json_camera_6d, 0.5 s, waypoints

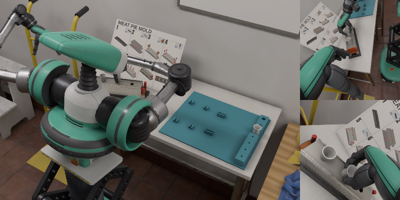R -167 -112 1734, 1 76 65, -1 -65 76, 19, tips 15 26 125, 24 58 125, 6 62 126, -10 42 58, -22 41 52. L -497 -228 1662, 0 91 42, -100 2 -5, 96, tips 15 12 123, 21 -106 124, 4 -106 125, -13 -107 122, -28 -104 102. Base. Camera 1105, 2 -78 -63
{"right": {"position": [-0.167, -0.112, 1.734], "rotation": [-1.000, 0.018, -0.003, -0.013, -0.648, 0.761], "gripper": 0.019, "thumb": [0.015, 0.026, 0.125], "index": [0.024, 0.058, 0.125], "middle": [0.006, 0.062, 0.126], "ring": [-0.010, 0.042, 0.058], "little": [-0.022, 0.041, 0.052]}, "left": {"position": [-0.497, -0.228, 1.662], "rotation": [0.058, 0.422, -0.905, -0.998, 0.021, -0.054], "gripper": 0.096, "thumb": [0.015, 0.012, 0.123], "index": [0.021, -0.106, 0.124], "middle": [0.004, -0.106, 0.125], "ring": [-0.013, -0.107, 0.122], "little": [-0.028, -0.104, 0.102]}, "base": [0.000, 0.000, 0.000]}

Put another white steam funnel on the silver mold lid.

{"right": {"position": [-0.167, -0.108, 1.738], "rotation": [-1.000, 0.017, -0.003, -0.013, -0.648, 0.761], "gripper": 0.016, "thumb": [0.015, 0.027, 0.125], "index": [0.024, 0.058, 0.125], "middle": [0.006, 0.061, 0.126], "ring": [-0.011, 0.043, 0.058], "little": [-0.021, 0.041, 0.053]}, "left": {"position": [-0.497, -0.228, 1.662], "rotation": [0.058, 0.421, -0.905, -0.998, 0.021, -0.054], "gripper": 0.096, "thumb": [0.015, 0.012, 0.123], "index": [0.021, -0.106, 0.124], "middle": [0.004, -0.106, 0.125], "ring": [-0.013, -0.107, 0.122], "little": [-0.028, -0.104, 0.102]}, "base": [0.000, 0.000, 0.000]}
